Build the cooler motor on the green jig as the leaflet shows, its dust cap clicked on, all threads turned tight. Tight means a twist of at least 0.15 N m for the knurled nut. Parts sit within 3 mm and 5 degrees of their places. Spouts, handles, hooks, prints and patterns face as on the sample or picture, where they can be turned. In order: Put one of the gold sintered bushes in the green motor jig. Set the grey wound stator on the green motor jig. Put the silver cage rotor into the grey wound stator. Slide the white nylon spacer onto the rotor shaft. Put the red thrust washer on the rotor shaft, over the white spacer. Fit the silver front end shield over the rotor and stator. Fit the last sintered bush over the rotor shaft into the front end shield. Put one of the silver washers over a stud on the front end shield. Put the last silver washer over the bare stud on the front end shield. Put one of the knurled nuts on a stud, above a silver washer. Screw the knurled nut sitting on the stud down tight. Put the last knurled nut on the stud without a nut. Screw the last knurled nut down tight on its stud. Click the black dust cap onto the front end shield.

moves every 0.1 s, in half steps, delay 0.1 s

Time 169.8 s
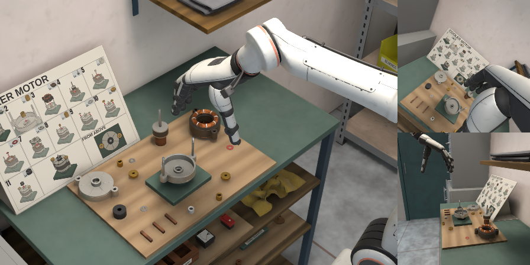C543 R510748528500600500423500563136t521485675i530648677m506649678r482650673l460647646e624699454

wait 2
Ri501500500m501500500r500485502l500497502
Ri503500500m502500500r501441491l502469509
Ri503500500m503500500r502416458l509424494
Rr503430425l510414454
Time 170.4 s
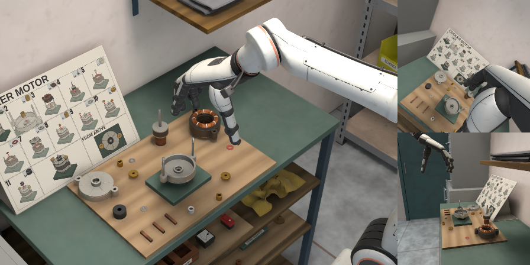C543 R510748528499600500423500563136t521485675i531648677m507649678r482626674l461638650e624699454

Rr502470440l506446436
Rr501494471l501487452
Ri501500500r501500495l499502479
R502500501i501498501r501500493l501501491
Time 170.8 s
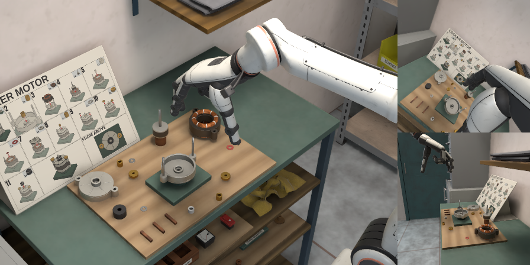C543 R510748528499600500423500563136t521484675i533648677m509649678r485557601l469555591e624699454

R502494501t500506501i500491501m500494500l501500495
R503484502500498500500t500511502i500486501m500488500
R507500508500490500500t500512501i500488500m500488500
R513536516500482500500t500513500i500490499m500488500
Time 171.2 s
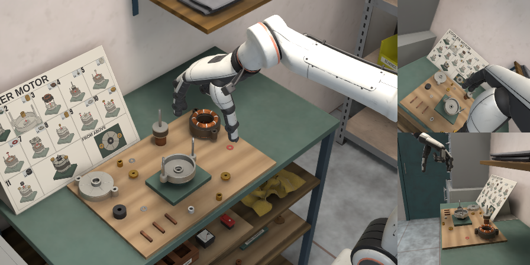C543 R510746529499600500421500562124t522493677i533636678m509640678r486557594l470555585e624699454

R518570522499478502500t500510500i500489500m500488500
R521586525500474503500t500511500i500488500m500488500
R523596526500472503500t500512500i500487500m500488500
R521598525500472503500t500510500i500488500m500488500
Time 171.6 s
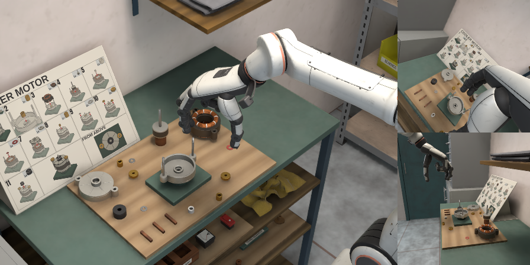C543 R514762533499600500411499546095t522507677i534622678m509625678r486557594l470555584e622699452

R521600525500474503500t500510500i500488500m500488500
R520598523502476501500t500510500i500488500m500488500
R520598523502476501500t500510500i500488500m500488500
R518598522502476501500t500510500i500488500m500488500
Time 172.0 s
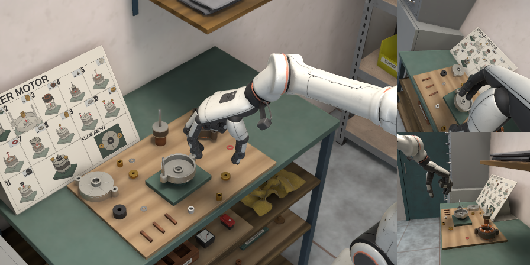C543 R517781538498600500405498530070t522518677i534608678m509612678r486557594l470555584e615698454

R517594521500478503500t500510500i500488500m500488500
R516584518500480503500t500510500i500494500m500488500
R513564513502484501500t500511500i500494500m500495500
R508544506502490501500t500511500m500495500
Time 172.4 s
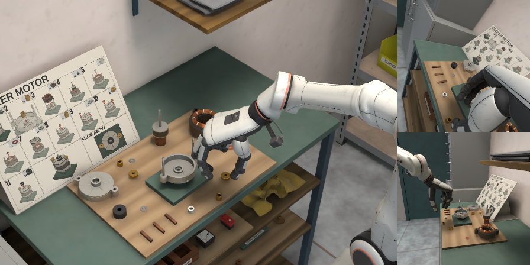C543 R521803543496600500401496511040t522532677i534594678m509594678r486557594l470555584e607696464

R505530504t500504499i500496499m500497499r500500499
R503520502501498498500t501516495i499490497m500488496r500500496l501501497
R502512501t500501500i500499500m500499500r499500500l501500500
R502506501t501512498i499496499m500496499r500500498l500500499
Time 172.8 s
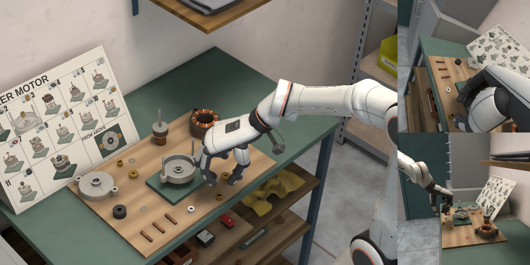C543 R522810544496600500400496508018t522546674i533585676m509586676r486557592l470556583e604697469

R503502500t499494502i501505501m500505502r500500502l500500502
Rt500502500i500501500m500499500r500501500l500500501
Rt499494501i501504501m500503501r500500501
R500500500t500497501
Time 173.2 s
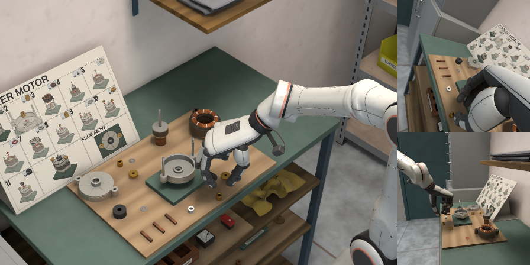C543 R522810544496600500400496508021t522546676i533588677m509588677r486557593l470556584e604697470

hold
R500502500
R500508503
R499520507
R501532508
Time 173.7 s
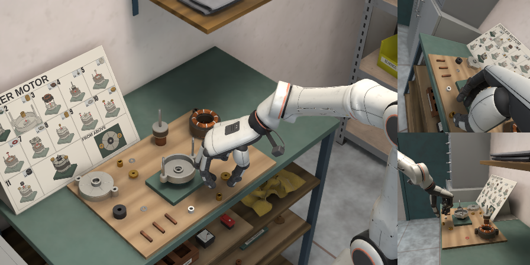C543 R522811545497600500400496508026t522542677i534590678m509590677r486557594l470556584e603697470

R502542507
R500544503
R500540500
R501532498
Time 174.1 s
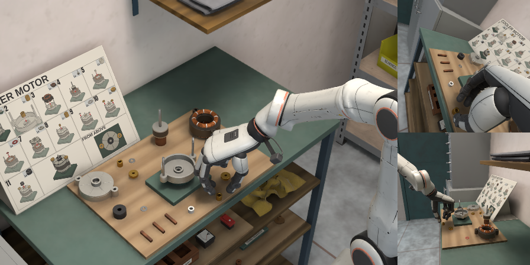C543 R521820546497600500400497508026t522542677i534590678m509590677r486557594l470556584e600697476

R503524500
R503514500
R501506498
hold
